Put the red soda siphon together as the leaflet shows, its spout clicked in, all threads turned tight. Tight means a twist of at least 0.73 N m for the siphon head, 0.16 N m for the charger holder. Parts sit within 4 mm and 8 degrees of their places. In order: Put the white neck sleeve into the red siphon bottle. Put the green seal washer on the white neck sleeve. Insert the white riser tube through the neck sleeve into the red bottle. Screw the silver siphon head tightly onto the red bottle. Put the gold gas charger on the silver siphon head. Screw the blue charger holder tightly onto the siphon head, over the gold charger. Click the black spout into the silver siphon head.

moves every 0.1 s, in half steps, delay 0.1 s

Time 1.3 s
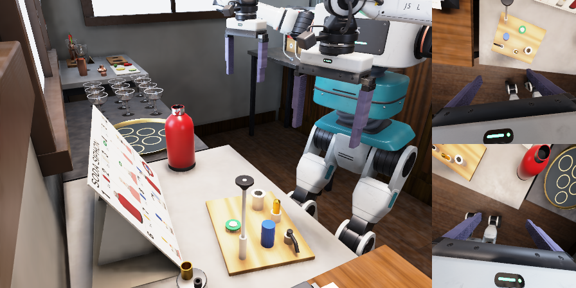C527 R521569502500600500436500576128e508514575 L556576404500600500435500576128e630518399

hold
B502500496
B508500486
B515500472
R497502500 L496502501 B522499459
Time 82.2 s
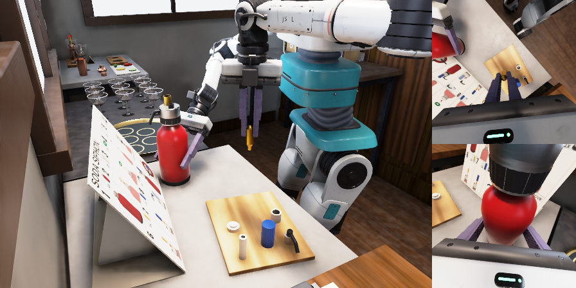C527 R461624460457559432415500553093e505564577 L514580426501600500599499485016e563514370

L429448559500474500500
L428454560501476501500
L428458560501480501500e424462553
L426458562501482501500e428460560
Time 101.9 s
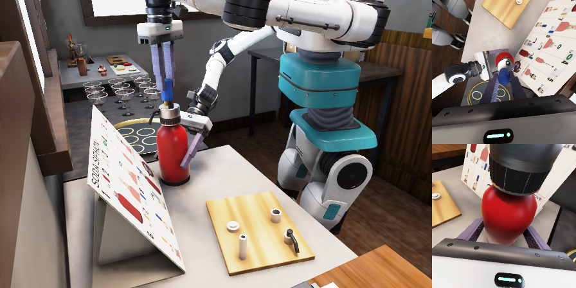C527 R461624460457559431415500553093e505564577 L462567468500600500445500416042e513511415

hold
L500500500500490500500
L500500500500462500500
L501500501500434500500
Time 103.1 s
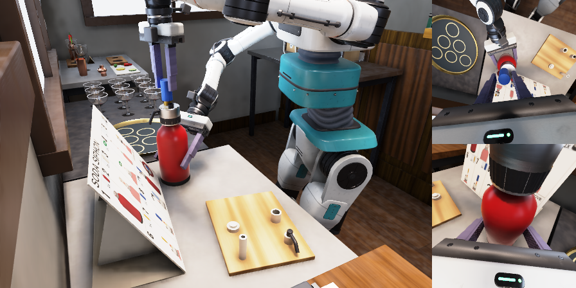C527 R461624460457559431415500553093e505564577 L462567468500600500588500453044e514509414

L501500499500386500500e501488501
L500500500500386500500
L500498503500386500500
L501500501500388500500e501490501
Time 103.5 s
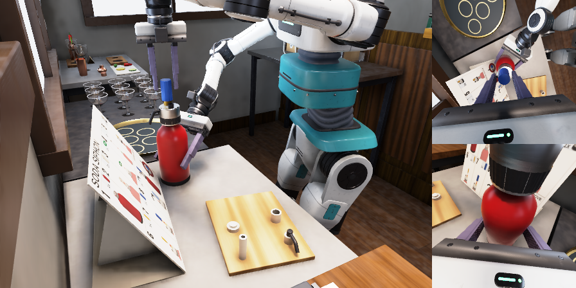C527 R461624460457559431415500553093e504564577 L462567468500600500593500537044e514507414

L501500499500388500500
L500500500500386500500
L500500500500386500500e501486504
L500498500500386500500
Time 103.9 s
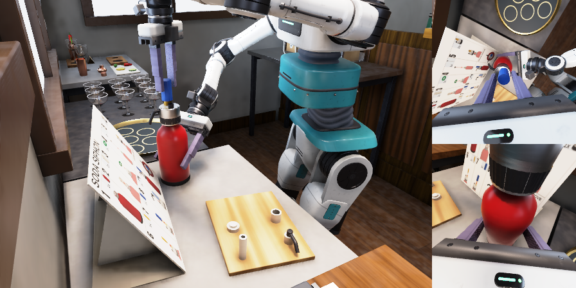C527 R461624460457559432415500553093e505564577 L462567468500600500532500595044e515504415

L500498500500388500500
L500500500501388499500e503490500
L500500500500386500500
L500500500500386500500
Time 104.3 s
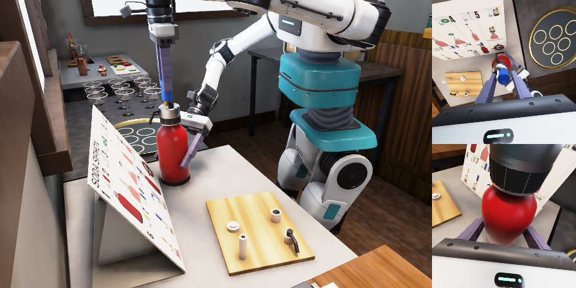C527 R461624460457559431415500553093e505564577 L462567468500600500448500586044e515502415

L501500501500388500500e506488500
L500500500500386500500
L501498501500386500500e506482503
L501500499500394500500
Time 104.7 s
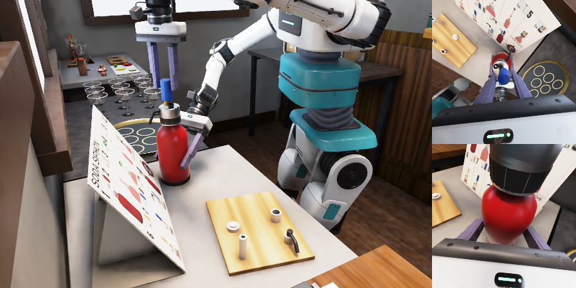C527 R461624460457559431415500553093e505564577 L462567468500600500401500516044e516499416

L500500500501412501500
L500500500500438500500
L500500500500470500500
L500500500
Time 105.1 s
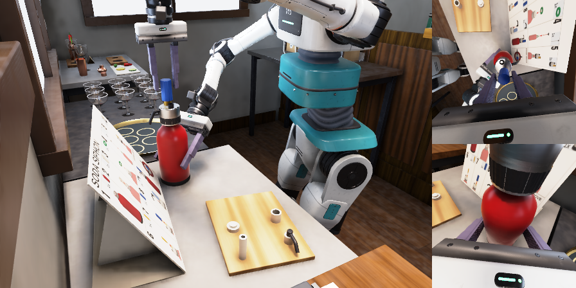C527 R461624460457559432415500553093e505564577 L462567468500600500409500459044e516498416

hold
hold
L501500501500500500481
hold
hold
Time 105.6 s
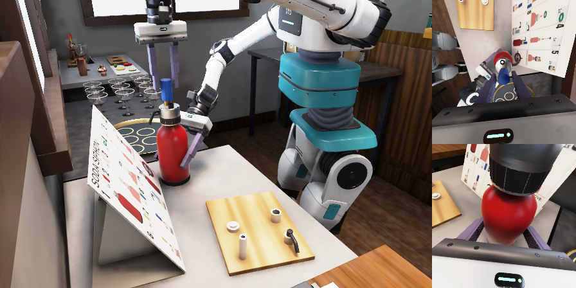C527 R461624460457559431415500553093e505564577 L462567468500600500409500458044e516498416

hold
hold
hold
L500500500500510500493
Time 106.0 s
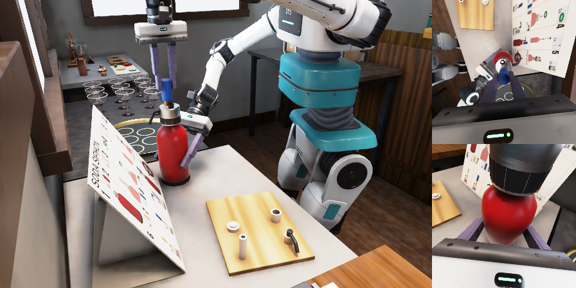C527 R461624460457559431415500553093e505564577 L462567468500600500409500458030e516498416

L500500500500530500504
L500500500499552501500e500500500
L500500500499572501500
L500500500500588500500
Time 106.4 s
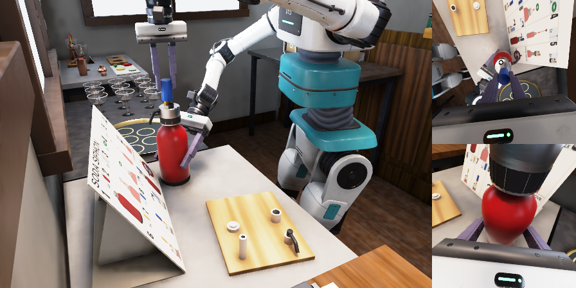C527 R461624460457559432415500553093e505564577 L462567468500600500401500486030e516499416

L500500500500598500500
L500500500500606500500e499508499
L500500500500608500500
L500500500500608500500
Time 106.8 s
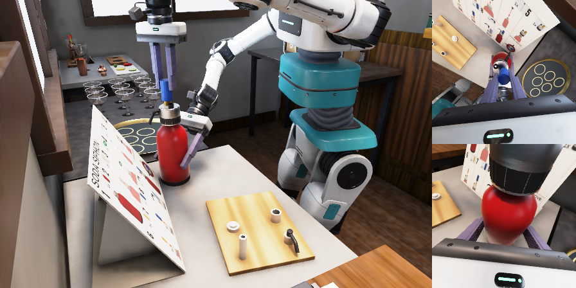C527 R461624460457559432415500553093e505564577 L462567468500600500419500559030e515502415

L500500500500608500500e500512494
L500500500501606501500
L500500500501606501500
L500500500500608500500e500508497
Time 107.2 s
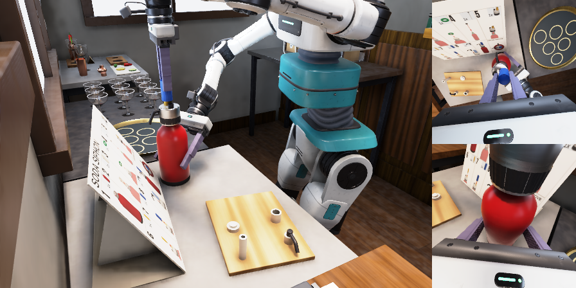C527 R461624460457559432415500553093e505564577 L462567468500600500487500599030e515505415

L500500500500608500500
L501500501501608501500
L501500501501608501500e499504499
L499500501500608500500
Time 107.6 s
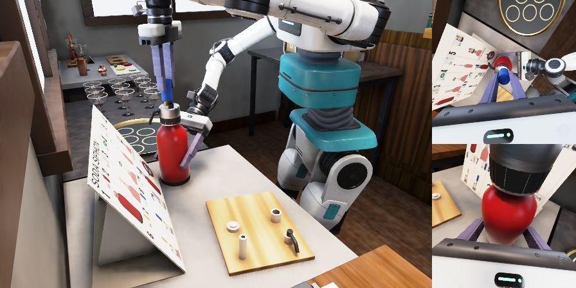C527 R461624460457559432415500553093e505564577 L462568468500600500564500577030e514506414

L499500501500608500500
L500500500500608500500
L503500500500608500500e500504497
L501500501500606500500
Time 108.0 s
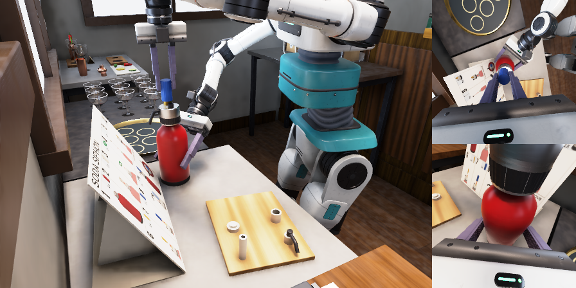C527 R461624460457559431415500553093e505564577 L462568468500600500600500505030e514508414

L500500500500606500500
L500500500501608499500e499504501
L500500500500608500500
L501500501500608500500
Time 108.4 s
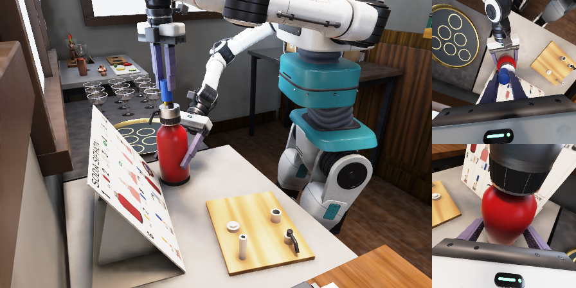C527 R461624460457559432415500553093e505564577 L462568468500600500572500430030e514509414

L501500501500608500500
L500500500500608500500e499500501
L501500499500608500500
L501500499500600500500
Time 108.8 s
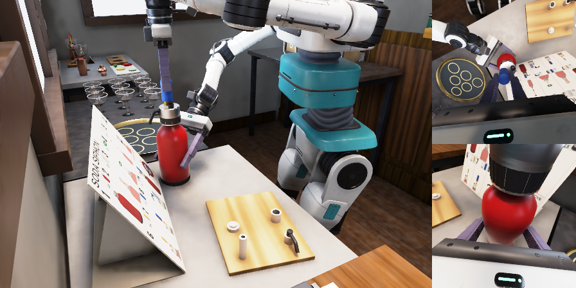C527 R461624460457559431415500553093e505564577 L462568468500600500497500400030e514511414

L500500500500580500500
L500500500500556500500
L500500500500528500500
hold
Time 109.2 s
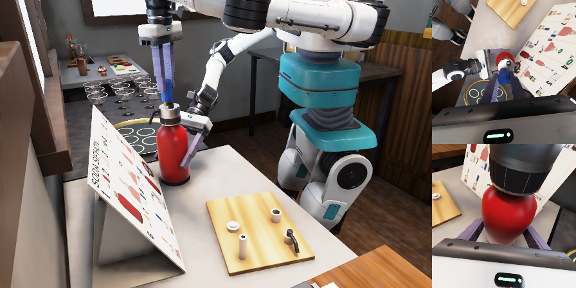C527 R461624460457559432415500553093e505564577 L462568468500600500447500415030e513512414

hold
L501500501500498500514
hold
hold
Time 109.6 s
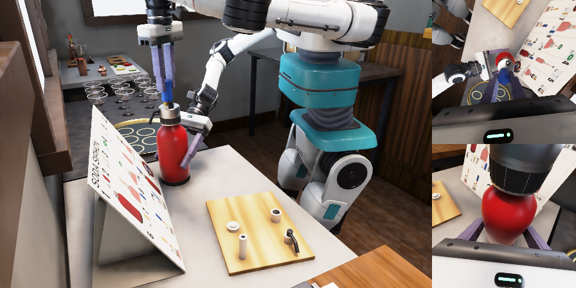C527 R461624460457559431415500553093e505564577 L462568468500600500446500416030e513512414

hold
hold
hold
hold
L500498500500478500500
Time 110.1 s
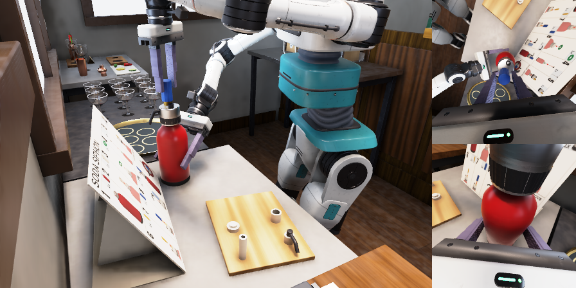C527 R461624460457559431415500553093e505564577 L462568468500600500446500416044e513512414

L500498500500448500500e500488503
L500500500500420500500
L501500499500400500500
L501500499500390500500
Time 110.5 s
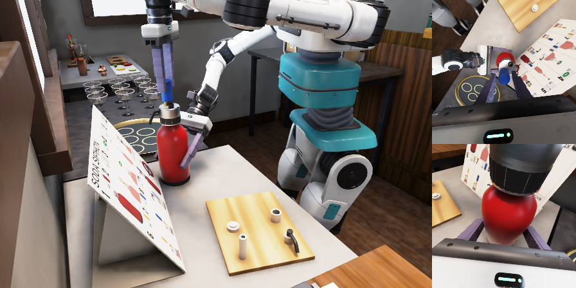C527 R461624460457559431415500553093e505564577 L462568468500600500490500401044e513511414

L500500500500386500500e500490503
L500500500500386500500
L500500500500388500500
L500500500500388500500e500490503
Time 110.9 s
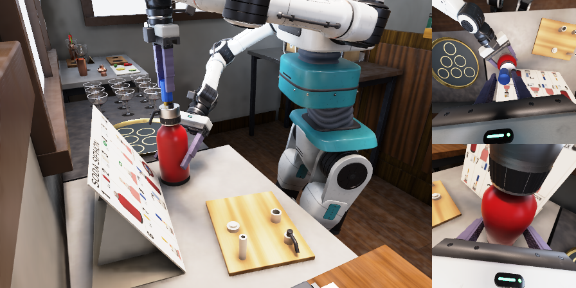C527 R461624460457559431415500553093e504564577 L462568468500600500569500428044e514510414

L500500500500386500500
L501498501500386500500
L500500500500386500500e501492501
L500500500500388500500
